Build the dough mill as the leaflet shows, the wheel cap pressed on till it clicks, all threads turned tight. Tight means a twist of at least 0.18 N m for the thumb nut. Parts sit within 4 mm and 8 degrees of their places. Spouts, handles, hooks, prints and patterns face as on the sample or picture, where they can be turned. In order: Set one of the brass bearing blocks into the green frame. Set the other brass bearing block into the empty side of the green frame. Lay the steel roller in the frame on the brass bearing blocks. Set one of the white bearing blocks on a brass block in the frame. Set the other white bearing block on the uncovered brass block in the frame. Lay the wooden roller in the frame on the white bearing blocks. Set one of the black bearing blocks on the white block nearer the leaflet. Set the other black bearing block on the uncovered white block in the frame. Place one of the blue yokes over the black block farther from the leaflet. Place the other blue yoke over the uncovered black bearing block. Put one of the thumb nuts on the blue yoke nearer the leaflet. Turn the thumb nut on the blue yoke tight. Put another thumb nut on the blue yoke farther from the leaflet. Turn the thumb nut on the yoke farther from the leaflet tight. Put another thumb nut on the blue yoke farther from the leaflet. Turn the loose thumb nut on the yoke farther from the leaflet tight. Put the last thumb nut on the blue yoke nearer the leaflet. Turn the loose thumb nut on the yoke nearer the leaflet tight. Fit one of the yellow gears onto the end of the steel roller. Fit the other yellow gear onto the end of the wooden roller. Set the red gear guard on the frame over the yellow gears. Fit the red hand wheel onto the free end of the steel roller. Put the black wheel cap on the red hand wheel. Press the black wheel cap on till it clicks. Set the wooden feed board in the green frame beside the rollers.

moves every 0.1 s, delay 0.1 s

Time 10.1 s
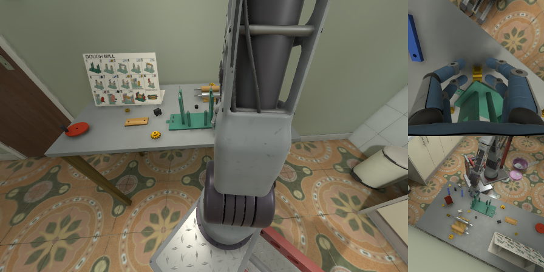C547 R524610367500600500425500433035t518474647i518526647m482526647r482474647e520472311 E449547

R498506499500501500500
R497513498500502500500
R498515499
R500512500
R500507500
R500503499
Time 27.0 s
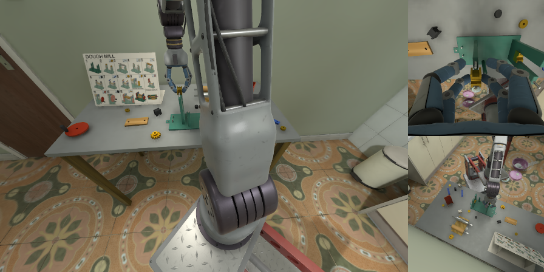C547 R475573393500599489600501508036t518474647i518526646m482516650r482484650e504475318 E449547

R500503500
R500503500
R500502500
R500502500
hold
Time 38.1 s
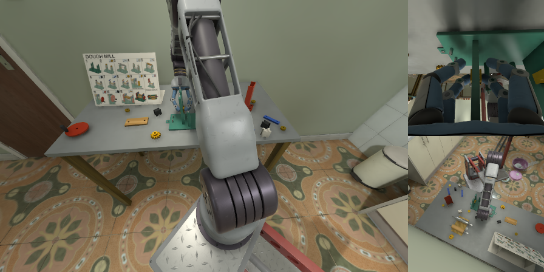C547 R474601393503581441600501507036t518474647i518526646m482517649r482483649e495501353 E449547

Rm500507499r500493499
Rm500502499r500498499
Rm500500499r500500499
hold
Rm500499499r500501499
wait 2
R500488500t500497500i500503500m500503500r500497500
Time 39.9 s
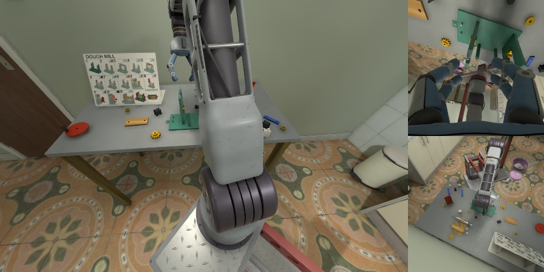C547 R481566401503588453591517538057t518463647i518537646m482537647r482463647e501489341 E449547

R532524537512469514500
R531527536513468513500
R531528536514467511500
R530529535514466509500
R530530535514467508500
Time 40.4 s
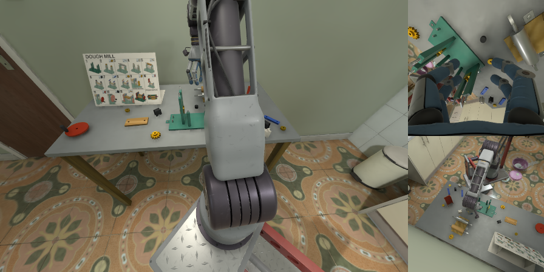C547 R497579420502597475552521583057t518463647i518537646m482537647r482463647e508492346 E449547

R530530535513468506500
R529531534513470505500
R526533532511473503500
R524534528510478502500
R515531518506486500500
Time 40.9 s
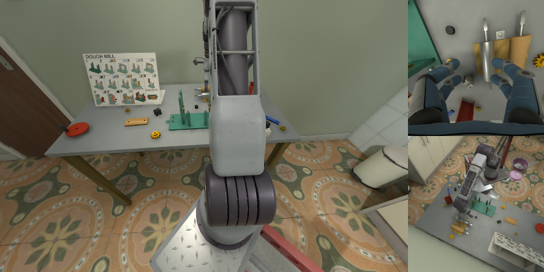C547 R511595438500600496502504600057t518463647i518537646m482537647r482463647e514497352 E449547

R507523507503494500500
R501512501
hold
R499500500
hold
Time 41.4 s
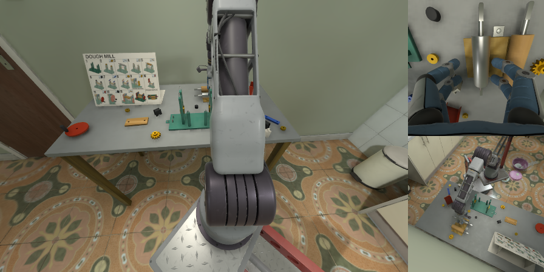C547 R514603442500600500493500600058t518463647i518537646m482537647r482463647e516501356 E449547

hold
hold
R497495499
R491490498
R480491497500499500500
R472498496
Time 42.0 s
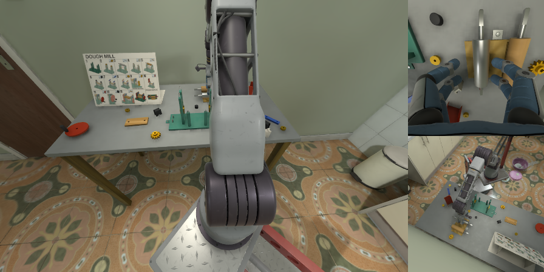C547 R512600441500600500493500600058t518463647i518537646m482537647r482463647e515500356 E449547

R477505496500499500500
R489508498
R498507499
hold
R500500500
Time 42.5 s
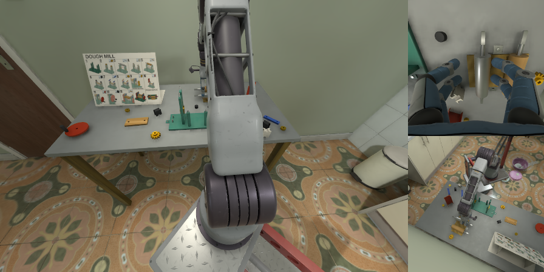C547 R504603440500600500492500600058t518463647i518537646m482537647r482463647e511500355 E449547

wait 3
R500492500
R500482500
R500468500
R500460500
R500456500
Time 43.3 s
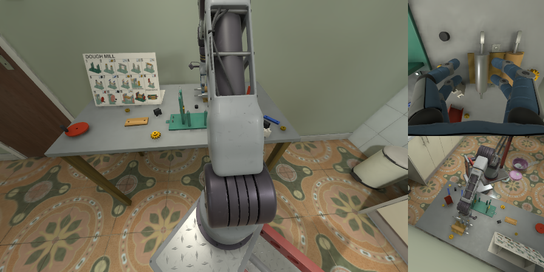C547 R504596440500600500492500600058t518463647i518537646m482537647r482463647e512498353 E449547

R500459500
R500470500
R500480500
R500492500
hold
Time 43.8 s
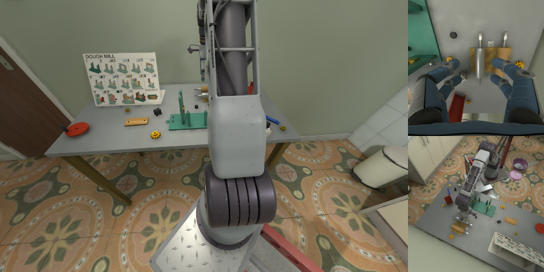C547 R504578440500600500492500600058t518463647i518537646m482537647r482463647e512494349 E449547

hold
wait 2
R504496502
R508495504
R514515507
R517540509
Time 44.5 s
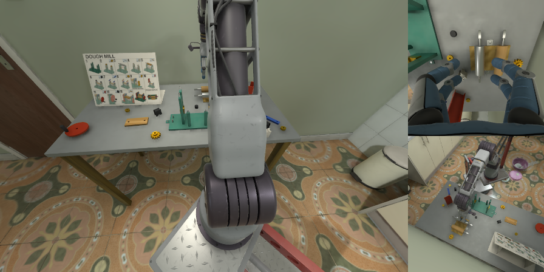C547 R506576441500600500492500600058t518463647i518537646m482537647r482463647e513494349 E449547

R518555510
R516553508
R509543505
R504530501
R501515500
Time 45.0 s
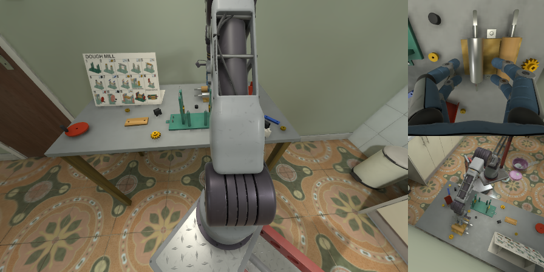C547 R513599445500600499492501600058t518463647i518537646m482537647r482463647e516502357 E449547

hold
hold
hold
hold
R500508500t500504500i500497500m500496500r500504500
R500516500t500505500i500495500m500495500r500505500
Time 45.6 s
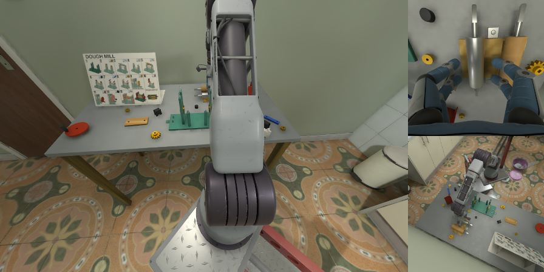C547 R513603445500600500492500600057t518463647i518537646m482537647r482463647e516503358 E449547

R501520500t500505500i500495500m500495500r500505500
R501518500t500505500i500495500m500495500r500505500
R500513500t500505500i500495500m500494500r500506500
R500507500t500505500i500495500m500494500r500506500
R500502500t500505500i500495500m500494500r500506500
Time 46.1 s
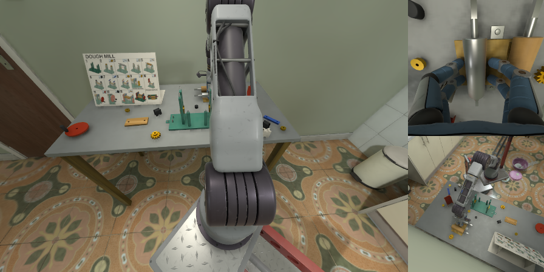C547 R514611445500600500492500600042t518471647i518529647m482529647r482471647e516506361 E449547

Rt500505500i500495500m500494500r500506500
Rt500501500i500495500m500494500r500502500
Rt500506498i500492498m500491497r500509497
Rt500520493i500474490m500472489r500528489
Rt500532485i500459478m500458476r500544476
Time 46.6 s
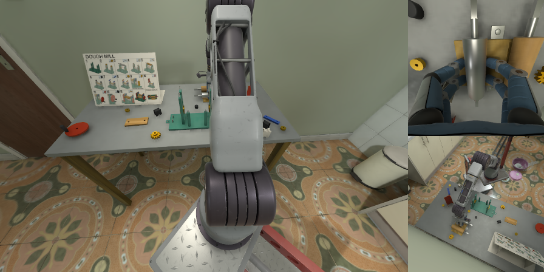C547 R514612445500600500492500600034t518475647i518525647m482525647r482475647e516506361 E449547

Rt500535483i500455474m500453472r500548472
Rt500534483i500455474
R500498501r500546473
R500493501
R500485501
R500476500
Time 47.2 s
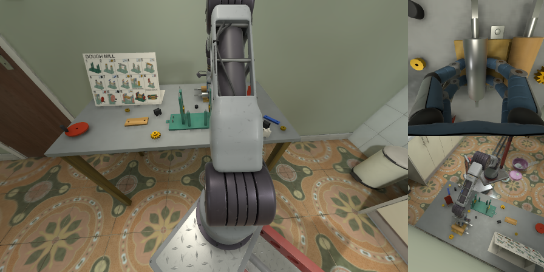C547 R514611445500600500492500600031t518477646i518524646m482524646r482477646e516506361 E449547

R499467498
R497458491
R493453482
R489455470
R485460462
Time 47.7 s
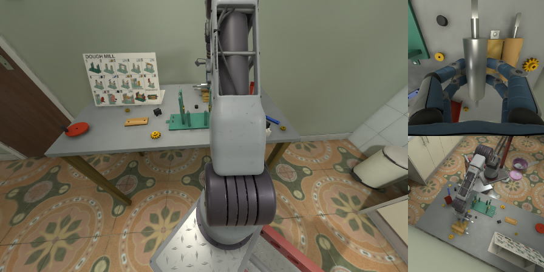C547 R512592440500600500492500600031t518477646i518524646m482524646r482477646e515498353 E449547

R483463456
R482465455
R483465454
R482466454
R483466454
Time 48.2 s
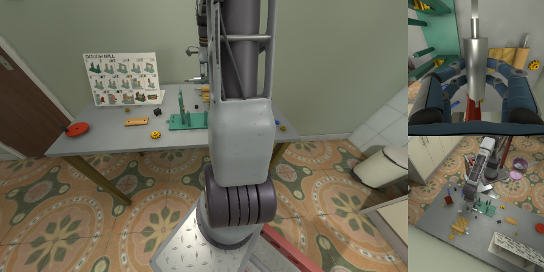C547 R503575417500600500492500600031t518477646i518524646m482524646r482477646e513481332 E449547

R482468453
R481474451
R481484452
R487510465
R493534480
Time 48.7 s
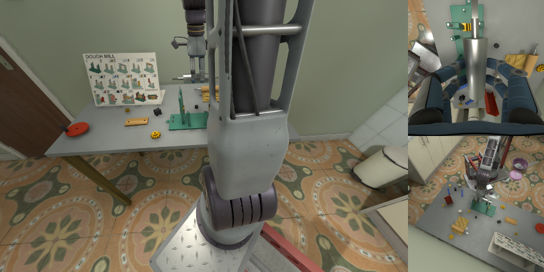C547 R494563394500600500492500600031t518477646i518524646m482524646r482477646e512471308 E449547

R497546492
R499542497
R500537500
R500534501
R500524501
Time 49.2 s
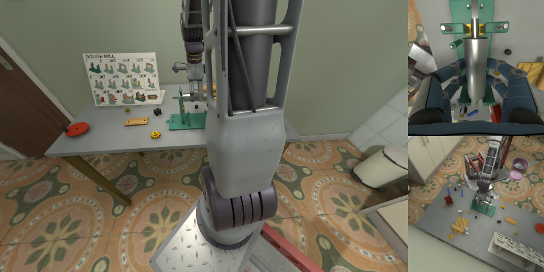C547 R493584390500600500492500600031t518477646i518524646m482524646r482477646e510472311 E449547

R500516500
hold
R500501500
hold
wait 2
R500502499
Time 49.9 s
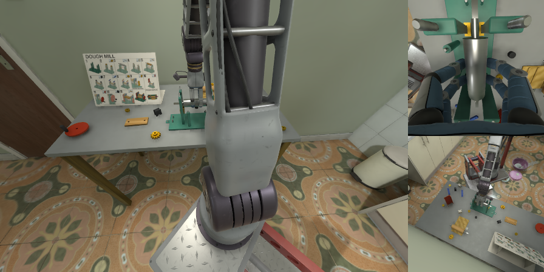C547 R493590390500600500492500600031t518477646i518524646m482524646r482477646e509474315 E449547

R500506499
R500508499
R500508500
R500508500
R500507500
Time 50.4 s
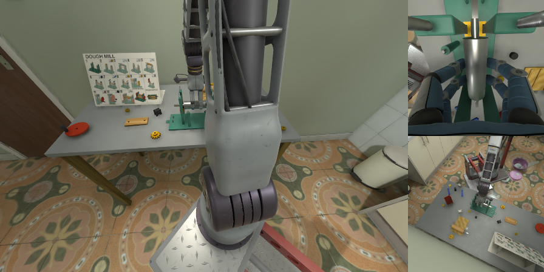C547 R493594390500600500492500600031t518477646i518524646m482524646r482477646e509474317 E449547

R500505500
R500504500
hold
hold
Rt500513495i500473489m500472488r500527489
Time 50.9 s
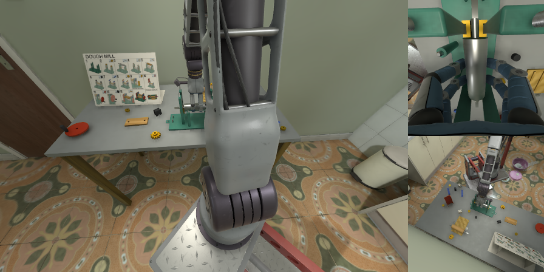C547 R493597390500600500492500600031t518477646i518524646m482524646r482477646e509475319 E449547

Rt500478499i500513500m500513500r500487500
Rt500478499r500487500
Rt500477498i500514500m500515500r500486500
R500501500t500496500i500511500m500511500r500490500
Rt500507501i500503500m500503500r500497500
Rt500510502i500499501m500498500r500502500
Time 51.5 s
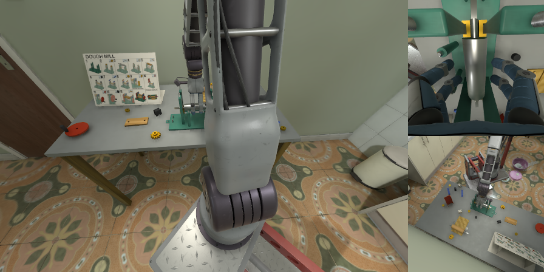C547 R493597390500600500492500600068t518453644i518538646m482538646r482462646e509475319 E449547

Rt500507501
hold
Ri500499500
Ri500499500
hold
R500498500t500501500i500498500m500498500r500502500
R500488500t500505500i500495500m500495500r500505500
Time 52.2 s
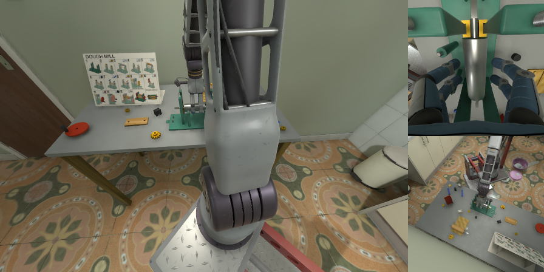C547 R493597390500600500492500600056t518464646i518536647m482536646r482464646e509475319 E449547

R500474500t500508500i500492500m500492500r500508500
R500459501t500504500i500495500m500495500r500505500
R500449501500499499500t500504500i500495500m500495500r500505500
R502445502500497499500t500501500i500498500m500499500r500501500
R506447506500495500500t500509498i500486496m500487497r500513497
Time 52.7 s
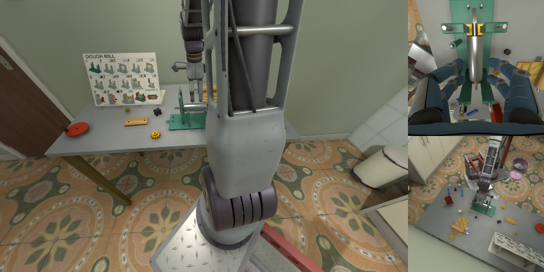C547 R493579390501600500491500600042t518471646i518529647m482529646r482471646e510472311 E449547

R519461518499492500500t500501500i500498500m500499500r500501500
R531477530499489500500t500502500i500496500m500496500r500504500
R539491538499487500500t500499501i500504501m500503501r500497501
R540497539500486500500t500500501m500502501
R539508538500485500500
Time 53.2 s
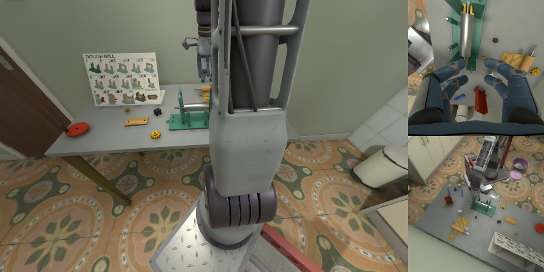C547 R506564403500600499474501597033t518475646i518524646m482524646r482476646e514472312 E449547

R536519535501484500500
R531533530501484500500
R525542524501485500500
R520549520500486499500
R517550517500486499500
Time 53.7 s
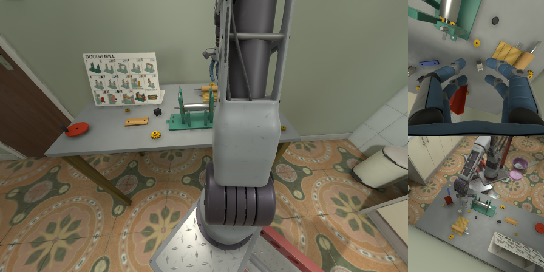C547 R522578418499600500449500586035t518474647i518526646m482526647r482475646e519480330 E449547

R515551514501487500500
R512549512501490500500
R507540507501494500500
R503528503
R501513500500499500500
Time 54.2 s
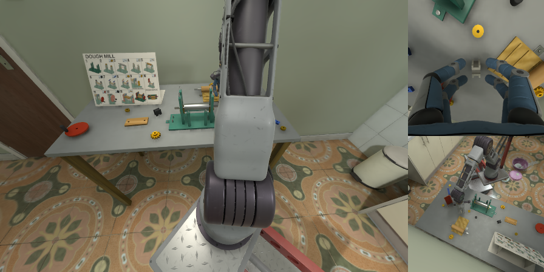C547 R528601424500600500435500576035t518474647i518526646m482526647r482475646e522489344 E449547

hold
hold
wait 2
R499507500
R499514500
R499516500
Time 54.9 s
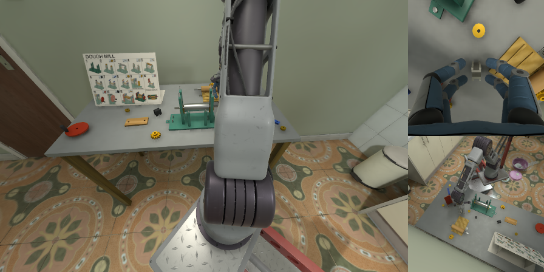C547 R528604424500600500434500575035t518474647i518526646m482526647r482475646e523491346 E449547

R499512500
R499508500
R500503500
hold
hold
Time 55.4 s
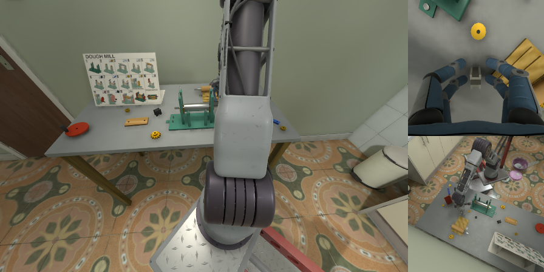C547 R527610424500600500434500575035t518474647i518526646m482526647r482475646e523493348 E449547

Rm500491502r500508502
hold
Rm500489500r500509501
Rm500488498r500512499
Rm500490498r500511499
Rm500486497r500513498
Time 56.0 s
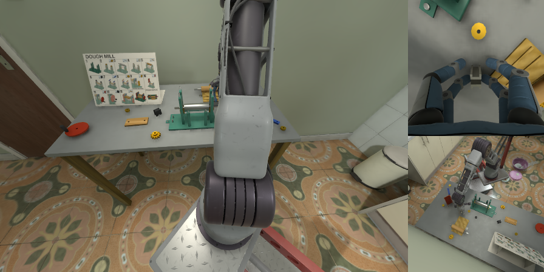C547 R527610424500600500434500575035t518474647i518526646m482516648r482483648e523493348 E449547

Rm500485496r500514497
Rr500514496
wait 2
R500492500
R499481499
R498464495
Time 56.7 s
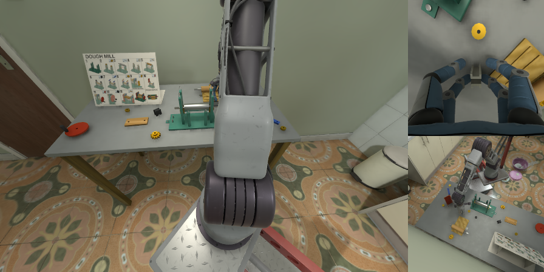C547 R527607424500600500434500575035t518474647i518526646m482516650r482484650e522492347 E449547

R495454489
R493447483
R491448479500497500500
R489449476500489500500
R487452473500480500500
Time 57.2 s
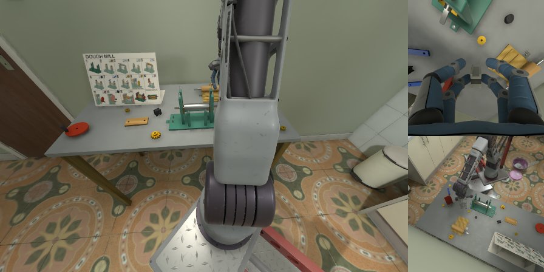C547 R524584417500600500432500573035t518474647i518526646m482516650r482484650e521482334 E449547

R486455469500473500500
R485457466499469500500
R484459464499467500500
R483463463499467500500
R483474461500468500500
